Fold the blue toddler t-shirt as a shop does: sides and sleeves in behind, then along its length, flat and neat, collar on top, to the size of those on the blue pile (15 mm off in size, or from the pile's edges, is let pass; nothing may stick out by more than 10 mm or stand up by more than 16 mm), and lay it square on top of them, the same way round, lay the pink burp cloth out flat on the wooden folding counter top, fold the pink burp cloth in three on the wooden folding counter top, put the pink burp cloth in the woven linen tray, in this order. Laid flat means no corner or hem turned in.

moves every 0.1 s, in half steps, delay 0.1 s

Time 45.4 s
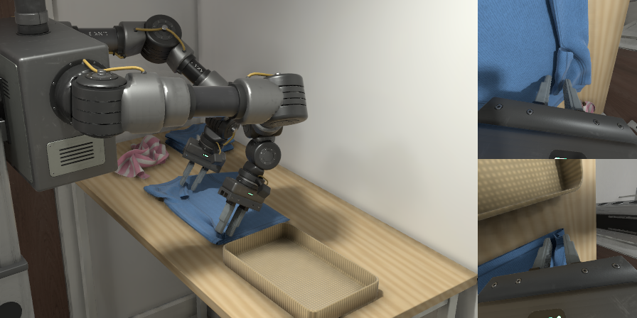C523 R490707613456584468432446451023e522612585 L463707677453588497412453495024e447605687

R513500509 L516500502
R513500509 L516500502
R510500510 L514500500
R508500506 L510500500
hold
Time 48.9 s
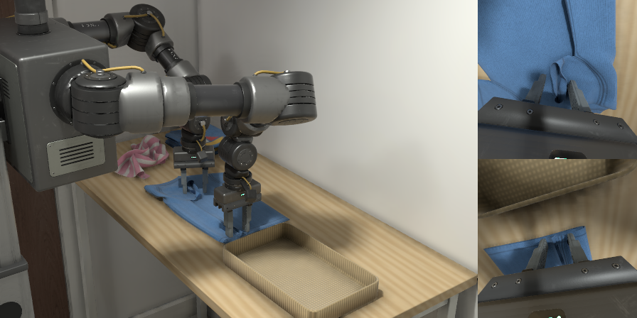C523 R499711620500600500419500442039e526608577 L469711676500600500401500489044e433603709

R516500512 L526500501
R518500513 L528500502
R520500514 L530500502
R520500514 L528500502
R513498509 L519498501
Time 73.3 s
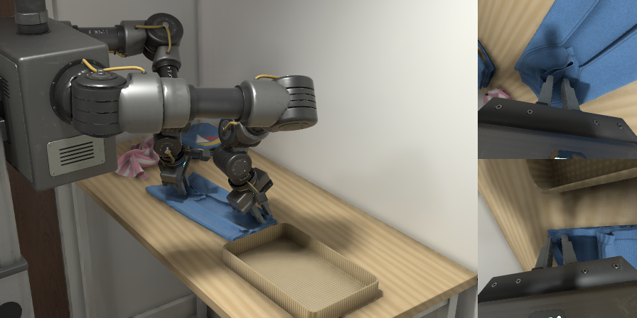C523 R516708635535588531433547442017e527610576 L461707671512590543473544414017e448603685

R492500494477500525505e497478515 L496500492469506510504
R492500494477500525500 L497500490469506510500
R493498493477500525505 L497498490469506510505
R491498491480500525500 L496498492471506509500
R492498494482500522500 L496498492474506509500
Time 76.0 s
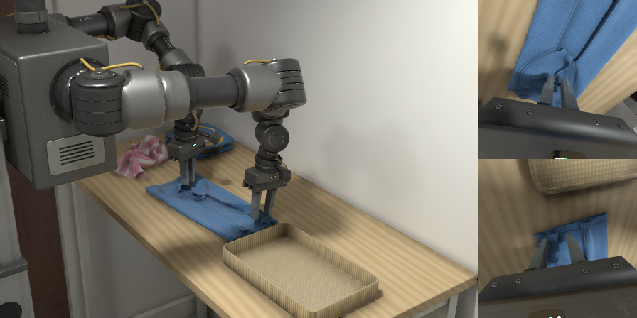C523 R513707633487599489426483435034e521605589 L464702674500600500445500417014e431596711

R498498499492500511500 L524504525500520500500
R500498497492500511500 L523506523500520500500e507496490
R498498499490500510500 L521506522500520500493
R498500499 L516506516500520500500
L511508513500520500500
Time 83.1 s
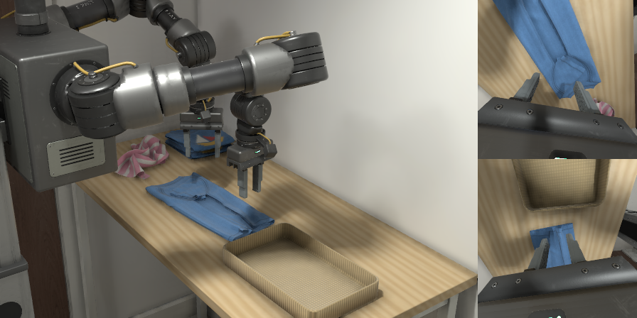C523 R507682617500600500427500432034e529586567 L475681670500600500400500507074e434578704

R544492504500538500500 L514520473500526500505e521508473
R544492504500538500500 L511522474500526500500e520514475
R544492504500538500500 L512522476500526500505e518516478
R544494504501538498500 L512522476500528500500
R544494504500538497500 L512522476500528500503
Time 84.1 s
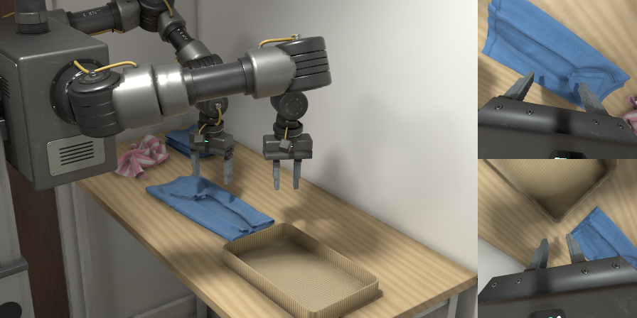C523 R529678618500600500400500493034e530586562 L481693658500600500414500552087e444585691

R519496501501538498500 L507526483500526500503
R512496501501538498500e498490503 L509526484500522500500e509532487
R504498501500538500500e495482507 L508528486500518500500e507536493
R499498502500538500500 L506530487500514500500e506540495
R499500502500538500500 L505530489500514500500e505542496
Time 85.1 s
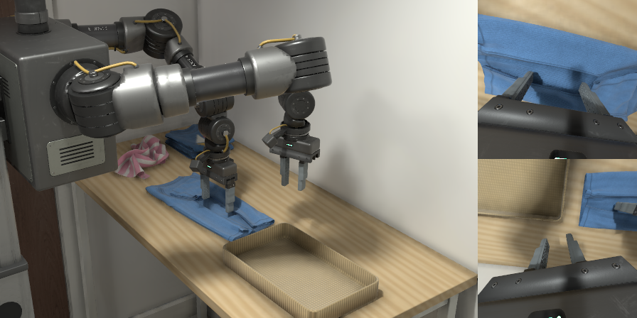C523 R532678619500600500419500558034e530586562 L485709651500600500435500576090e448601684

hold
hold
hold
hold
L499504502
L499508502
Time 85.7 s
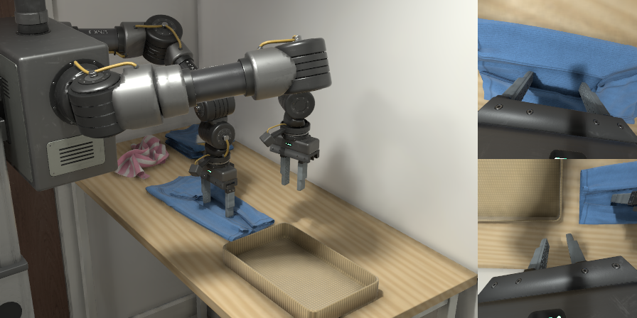C523 R532678619500600500422500563034e530587562 L485710650500600500437500578090e448605684

hold
L500504500
hold
L498504499
hold
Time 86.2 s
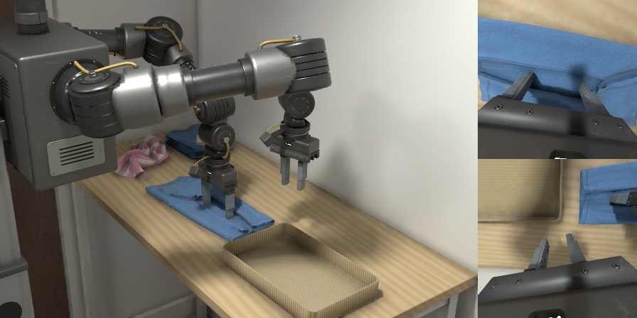C523 R532678619500600500422500563034e530587562 L485712651500600500437500578090e448606684

L500504500
hold
L500504500
hold
L500502500
L500502500500496500500
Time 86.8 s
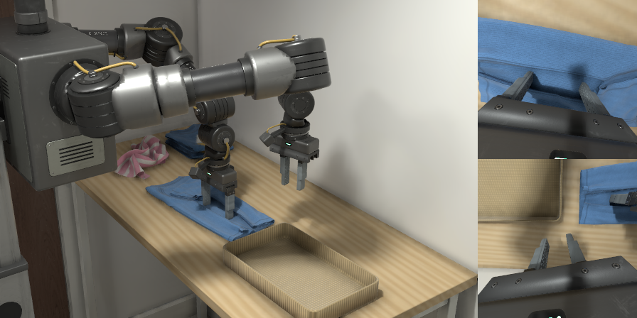C523 R532678619500600500422500563034e530587562 L485712651500600500437500578090e448606684

L503502500500492500500
L503502500500488500500
L504502501500486500500
L503502502500484500500
L505502503500482500500
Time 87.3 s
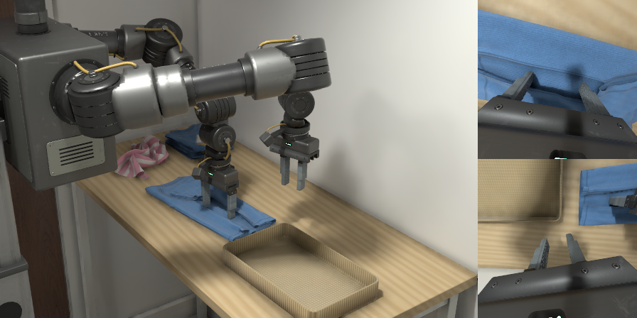C523 R532678619500600500422500563034e530587562 L486712651500600500431500572090e448607684

L506502502500480500500
L506502502500478500500
L506502502500476500500
L505502503500474500500
L505504503500472500500
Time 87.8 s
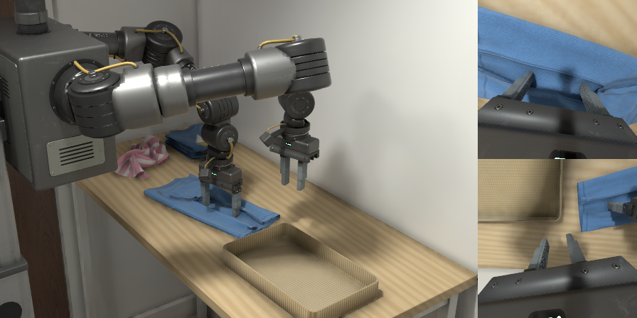C523 R532678619500600500422500563034e530587562 L487712651500600500419500558090e448608684

L507502505500472500500
L505502506500472500500
L504502505500472500500
L503502502500480500500
hold
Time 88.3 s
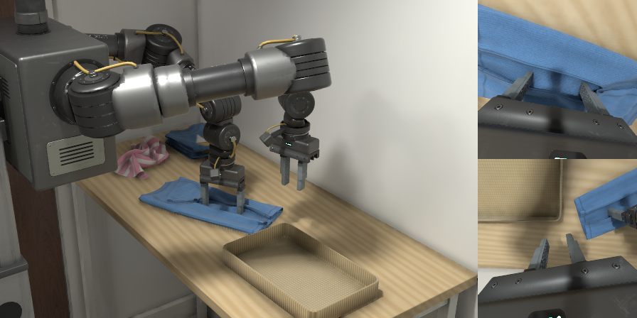C523 R532678619500600500422500563034e530587562 L488712652500600500407500538090e447611684

L500502500
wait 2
L500502500500498500500
L500504500500494500500
L500504503500488500500
L500502503500484500500
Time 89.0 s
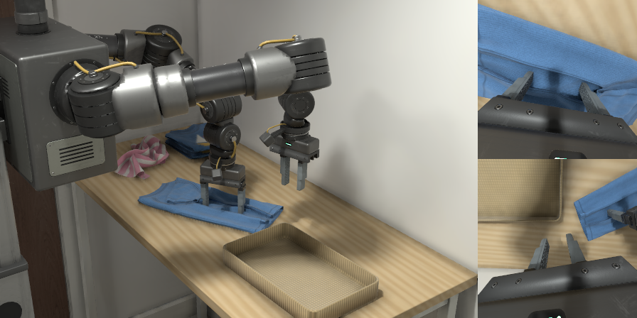C523 R532678619500600500422500563034e530587562 L489712652500600500406500535090e447611684

L502502504500480500500
L502502504500478500500
L502502504500476500500
L502502504500474500500
L501502506500472500500
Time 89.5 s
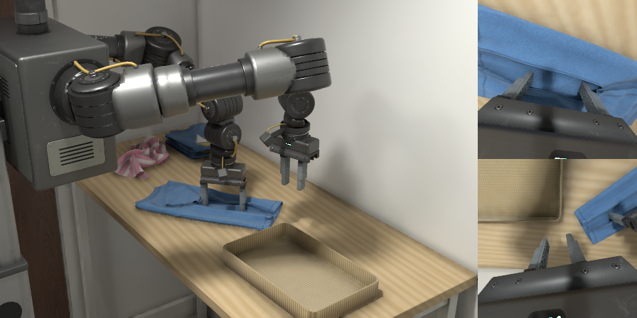C523 R532678619500600500422500563034e530587562 L489712653500600500402500519090e447613685

L501504506500470500500
L500504507500470500500
L498502506500468500500
L498502506500468500500
L498502506500468500500
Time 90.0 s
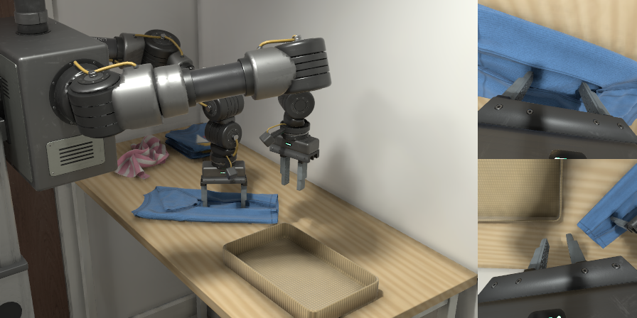C523 R532678619500600500422500563034e530587562 L489712655500600500400500493090e446615687

L498502506500468500500
L497504505500468500500
L497504505500470500500
L497502505500472500500
L495502507500472500500
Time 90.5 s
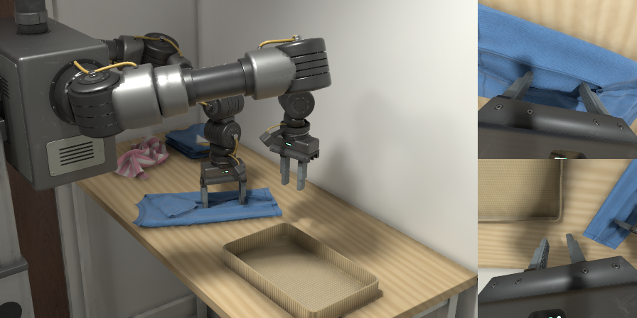C523 R532678619500600500422500563034e530587562 L489712656500600500406500467090e445617688

L495502504500474500500
L496504502500476500500
L496504502500478500500
L496502502500482500500
L496502502500486500500
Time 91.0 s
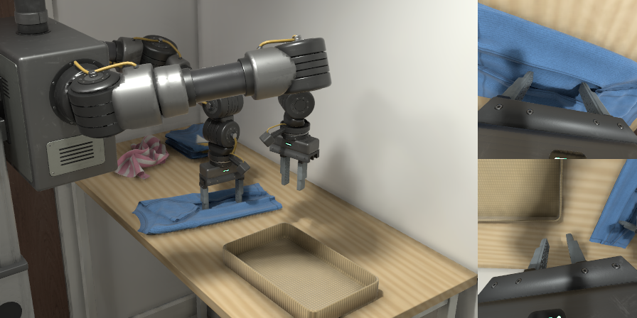C523 R532678619500600500422500563034e530587562 L488712657500600500415500448090e444619690

L497502500500490500500
hold
hold
hold
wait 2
L501504498498504499500
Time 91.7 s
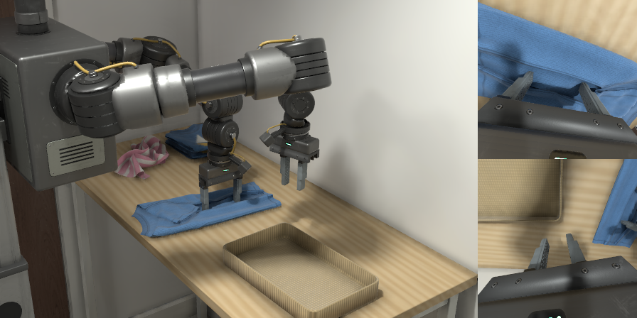C523 R532678619500600500422500563034e530587562 L487712657500600500419500442090e443619690

L502502497498508499500
L502502497500510500500
L503502495500512500500
L503502495500512500500
L503502495500512500500
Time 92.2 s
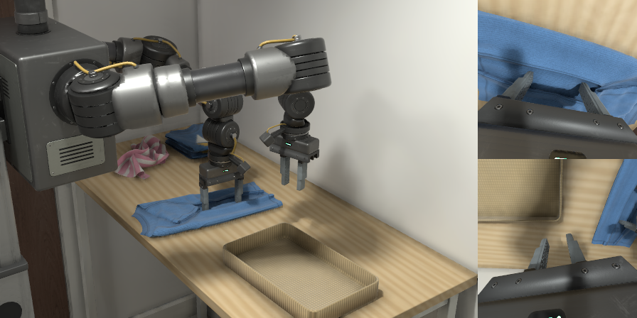C523 R532678619500600500422500563034e530587562 L488712656500600500415500448090e443619690

L502502494500512500500
L502502494500510500500
L502502494500508500500
L502502497500506500500
hold
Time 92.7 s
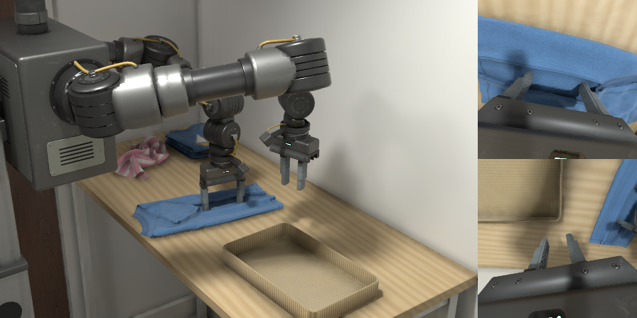C523 R532678619500600500422500563034e530587562 L488712655500600500410500455090e444618688

hold
R499504504500516500500e497490508 L500488500
R497506508500530500500 L500472500
R496508512500536500500e497500515 L500462500
R495510514499536502500e497506515 L500462500e503466507
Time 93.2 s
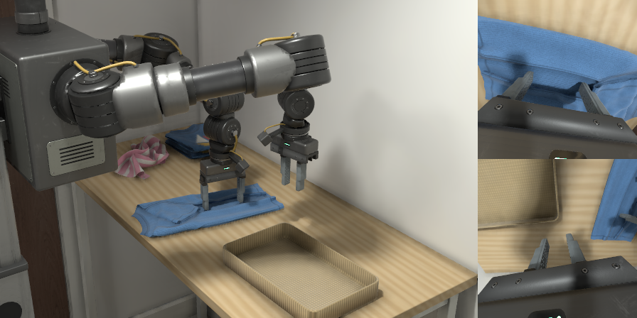C523 R532679620500600500431500573034e530586564 L488709655500600500410500456090e444617689

R494512515499536502500 L500468500e505464503
R494512518502536501500 L500474500500500500497e503468502
R494514518502536501500 L500482503e499480504
R495514521500538500500 L503484507498498499495e500486507
R494518523499536502500 L505488513e495486511
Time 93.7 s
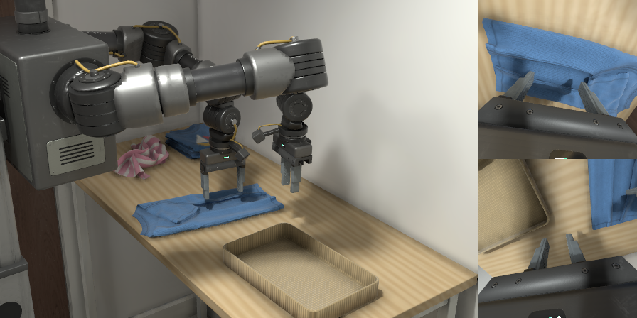C523 R530682624498600501458499591034e529588567 L488702656500600500410500456083e445609690

R494516525500536500500 L507488522497498500492e499480509
R493518524502536501500 L509488529e495484511
R491518526502536501500 L512488531498500499492e492488514
R493520527500536500500 L515490535498498499500
R494518530500536500500 L515490538498498499491
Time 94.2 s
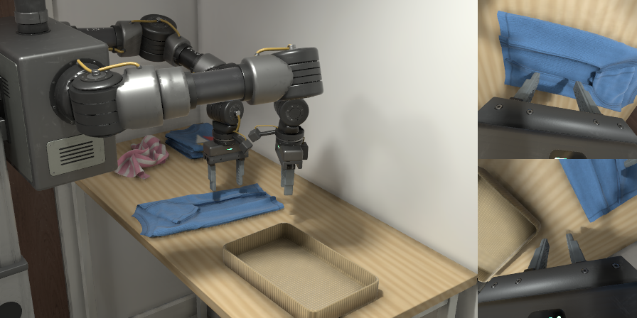C523 R529687631498600501490499599034e528594573 L491699662501600498411500455067e444606693

R491520530499536502500 L516492543
R492520529500536503500 L516492543498498499491
R492520529502536501500 L519492543
R493520527500536500500 L518492540498498499493
R492520529500536500500 L519494538
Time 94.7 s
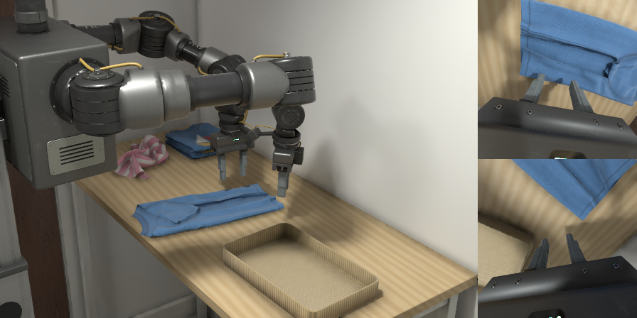C523 R527692638497600502522499597034e526600580 L495697673501600497411500453043e442604696

R492522529500536500500 L519496535498500499495
R492520529502536501500 L518496533
R493520527502536501500 L518496527498498499500
R493518527500536500500 L517496522
R493518527500536500500 L516498516
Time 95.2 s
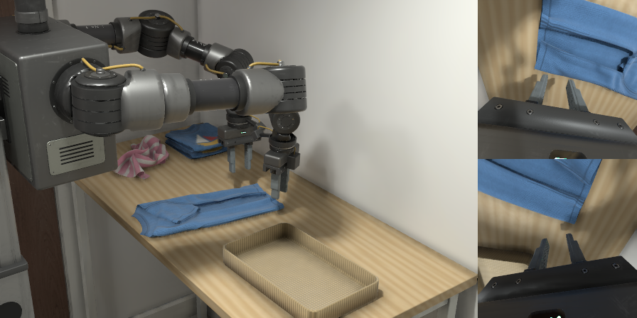C523 R525697645497600503552499585034e522606586 L500696681502600495412500453037e443603695

R491518526500536500500 L515502510
R493518524502536501500 L513506506501498498497
R494516523502536501500 L512508504
R497514522500536500500 L513512502500500500500
R495514521500536500500 L514518500
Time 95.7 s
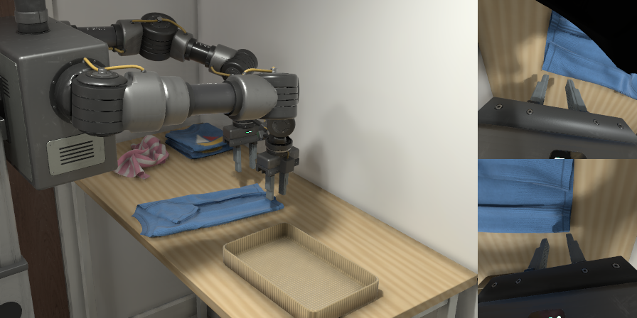C523 R523701652497600504577499564034e518611592 L503697683503600496412500452034e444605692

R493514520502534501500 L514520498
R496512517500522500500 L512524496
R497510515 L513526495
R496508512500500500500 L513526492
R497508510 L513524489
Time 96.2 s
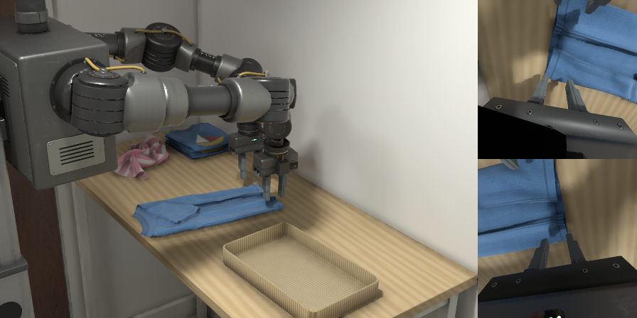C523 R522705656498600504588500548034e514615597 L507703683502600495412500452034e447610685

L509516491
L505506496
hold
hold
hold
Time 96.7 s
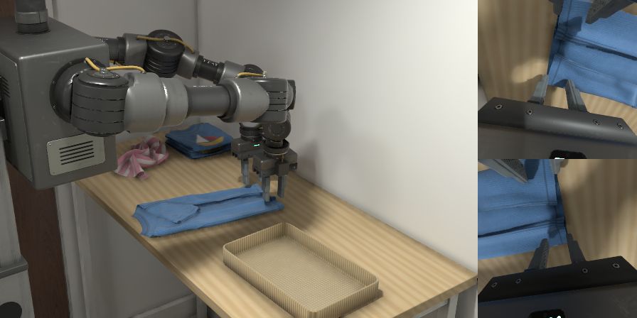C523 R522706657498600505588500548034e513616598 L508706681502600495412500452034e449613679

R500504500 L500506500
R498510499 L498510499
R497516500 L497516498
R497518500 L498518499
R497518500 L498518499
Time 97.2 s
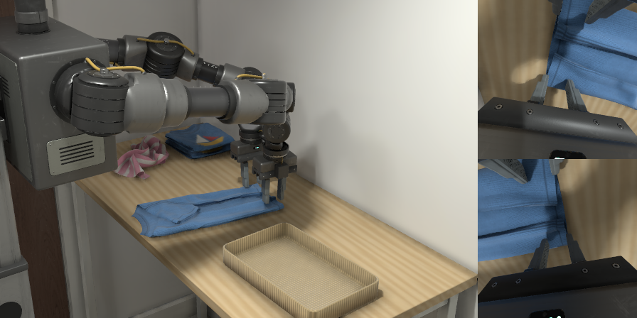C523 R522708657498600505588500548034e513617599 L508708681502600495412500452034e449614679

R498514499 L498512499
R498508499 L497508500
hold
L500500500
hold
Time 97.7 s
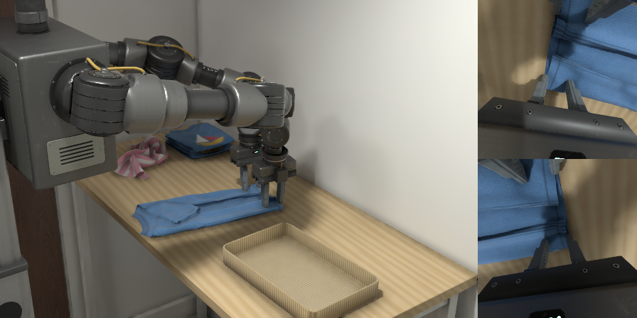C523 R521710657498600505588500548034e512619599 L508710681502600495412500452034e449617678

hold
L500500500
R500502500 L500504500
R500506500 L500508500
R499508502 L500508500
R499508502 L500506500
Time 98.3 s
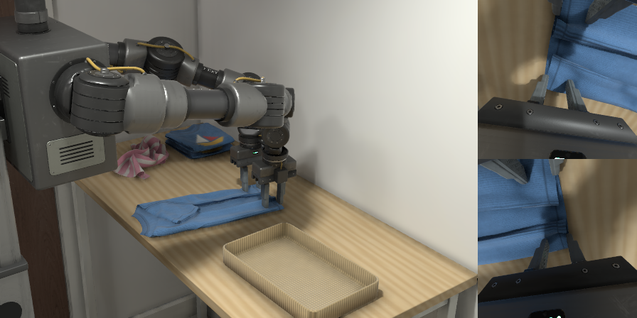C523 R521711657498600505588500548034e512619599 L508711681502600495412500452034e449617677

R500506500 L500506500
R500506500 L500506500
hold
R500506500 L500506500
hold
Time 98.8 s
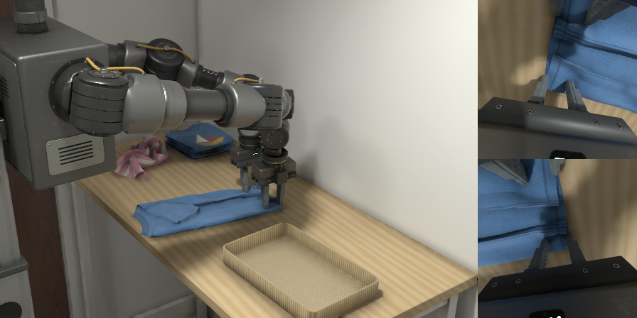C523 R521712657498600505588499548034e511620599 L508712681503600495412500452034e449618676

R498508499
L500508500
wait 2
R500508500499500502495 L500506500500500500495
R498508499 L498508499
R497508498499500502490 L497508498500500500490
R497506498
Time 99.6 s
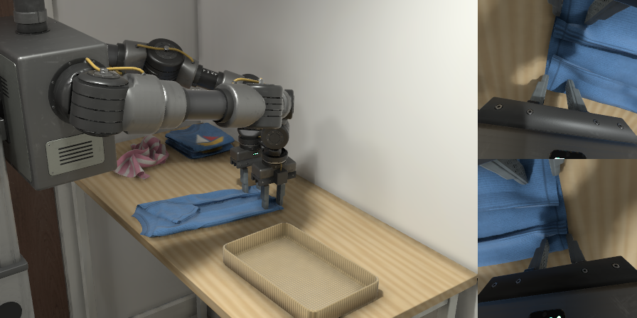C523 R521712657498600505588499548030e511620600 L508712681503600495412500452030e449618676

R497508498499500502496 L498506499500500500497
R497508498 L497506498
R497508498500500500495 L496508499500500500494
R495508497
R495508497499500502495 L498506499500500500496
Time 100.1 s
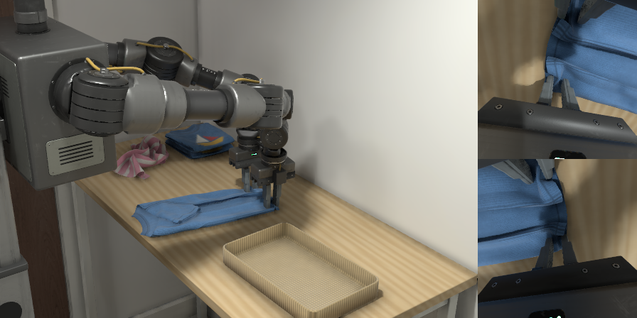C523 R521712657498600505588499548017e512620599 L507712680503600495412500452016e449618679

hold
R497508498499500502496 L498508499500500500496
L496508499
R498508496500500500497 L496508499502498501497
R498508496
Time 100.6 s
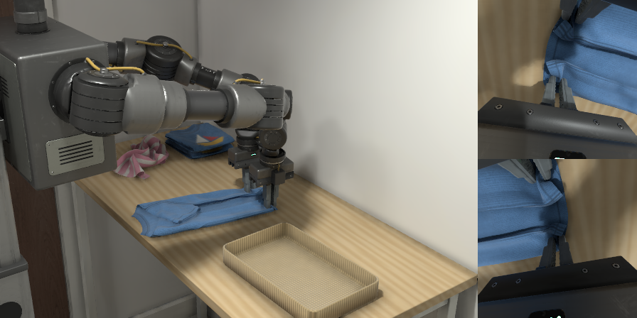C523 R520712657498600505588499548008e512620599 L507712680503600495412501452009e448617680

R495508497 L497506498499500502500
R495508497
L496508499
R498508496499500502490
hold
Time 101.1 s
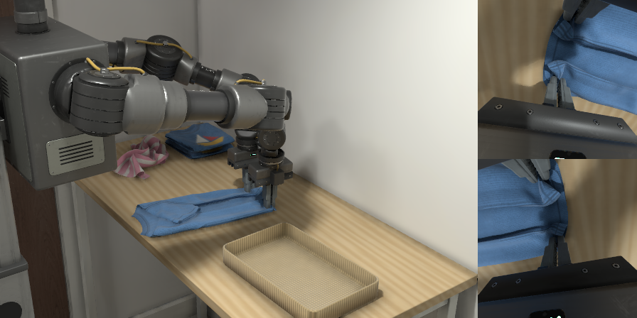C523 R519712657499600505588499548004e513620598 L506712680503600495412500452005e448617681

hold
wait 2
R498502499 L498500499
R497494498500500500500 L498492499501500498500
R497486498501500498500 L497486500
R500478497 L496480499502500497500
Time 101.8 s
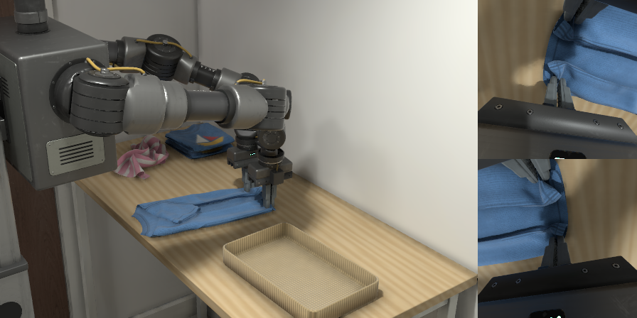C523 R519711656498600505588499548004e513620597 L506711680503600495412501452004e447616682

R497474498502502497500 L494474498
R495472497502502497500 L495470497502502497500
R492470497502502497500 L494468498502502497500
R492470497502500497500 L493470495501502496500
R495480497 L496480499
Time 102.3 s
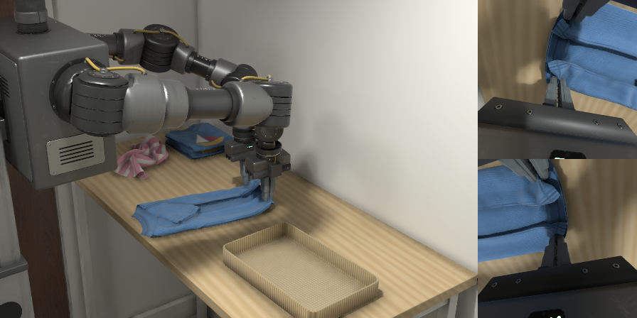C523 R518705656501600507588496547004e516616594 L505705679506600497412504453004e445611689

hold
R500500500
hold
hold
hold
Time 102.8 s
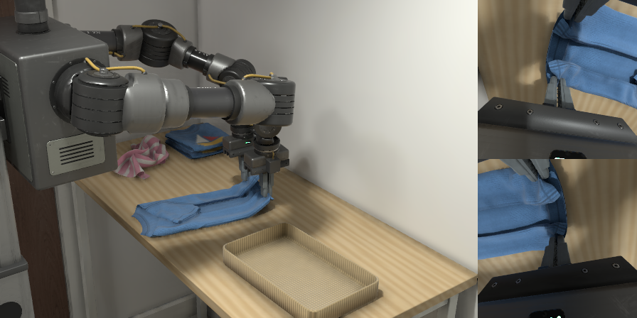C523 R517702655502600507588495547004e517615593 L504702679507600497412505453004e444609692

R494486498501500498500e506482499 L492486497501500498500
R489472495502500497500e511468491 L487472494501500496500
R484462491503502495500e515464486 L483462493501502496500
R480460491503502495500e513464489 L480460493501502496500
R476462488503500495500e510460493 L477462491502502494500
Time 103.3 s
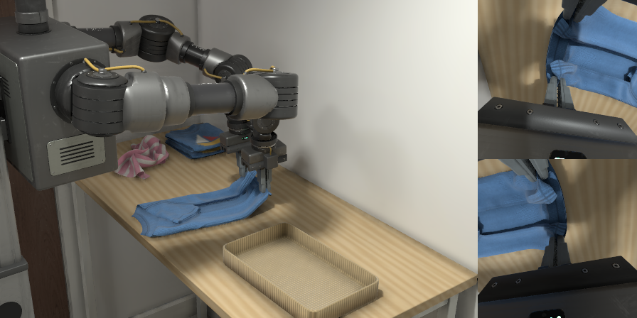C523 R516698655504600509588492547004e519610591 L502698678509600498412507453004e442606697

R474462489503500495500e509456491 L476460488502502494500
R469462488e505452496 L470464486502502494500
R467464484502502497500e506458495 L469464485501500496500
R466466483503502495500 L464466485501500496500
R461470479505500493500e501458496 L463470483502502494500
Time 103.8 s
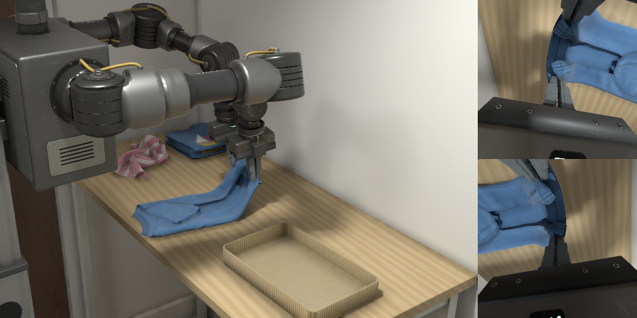C523 R509688651508599512588488546003e521599589 L496688675515599499412513455004e436599705

R459470481503500495500e497456500 L461472482502502494500
R455472480503502495500 L458474480502502494500
R453476479503502495500e493472510 L456476479500502493500
R452482478503500495500e487462515 L453482479500502493500
R452486478503500495500e484466518 L452486478502502494500e487484515
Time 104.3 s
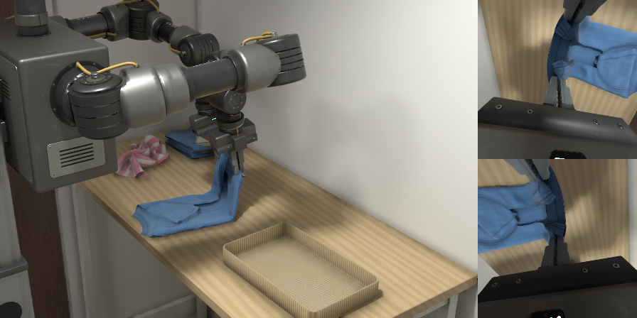C523 R498681646513598515588481544003e520591590 L485681670521598500412519456004e431596711

R449492476503500495500e480470525 L450490477502502494500e490478507
R450492477503502495500e476466530 L452490478502502494500e493468503
R449498476503502495500e473476535 L450500477501502496500e494480501
R449502476505502493500e471488538 L450504477501502496500
R452506478505500493500e468498541 L453506479502502494500
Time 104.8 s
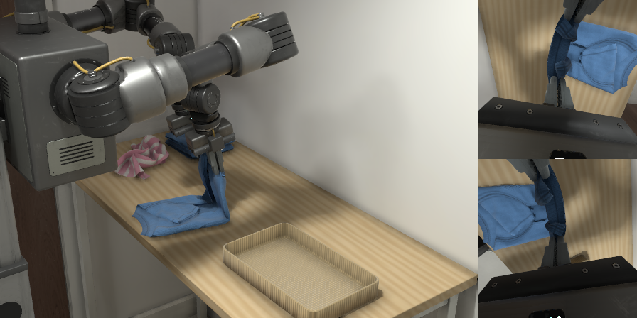C523 R485679640518597519587476542003e515582596 L473678664527596502413525458004e428590713

R453512479503500495500e463492545 L455512480502502494500
R453516479503500495500e453486552 L456516479502502494500
R456520479503502495500e449494555 L459520478502502494500e512504486
R461520482503502495500 L464520482502502494500e516492482
R476514488 L476514488e513494485
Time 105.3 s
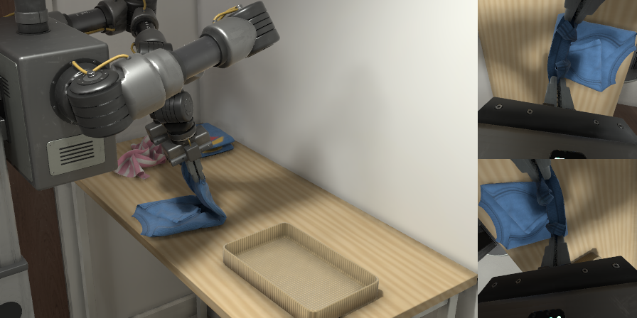C523 R473682635523595522586470541003e505580608 L462682659532595502414530460004e430592712

Le505494493
hold
hold
hold
hold
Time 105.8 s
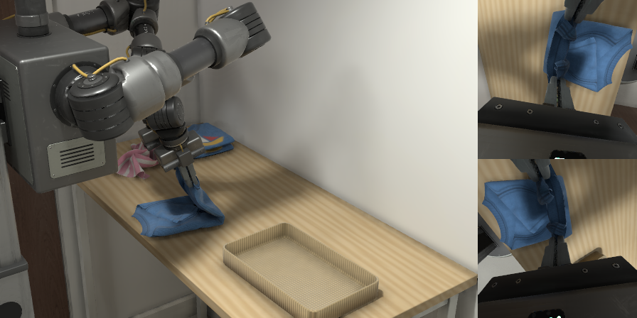C523 R470684633524594523586468540003e501582611 L459683658533594503414532460004e432590710

hold
R498500499
hold
hold
hold
R486512495502500497500 L487512494500500497500
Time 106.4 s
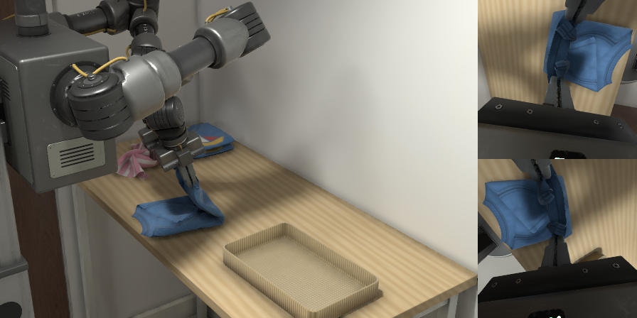C523 R470684633524594523586468540003e501582611 L459683658533594503414532460004e432590710

R475522490503500495500 L476522488501502496500
R472530488505500493500 L470530486502502494500
R474530489503502495500 L473530490502502494500
R478532489503502495500 L479532492502502494500
R481532492503502495500 L483532493502502494500
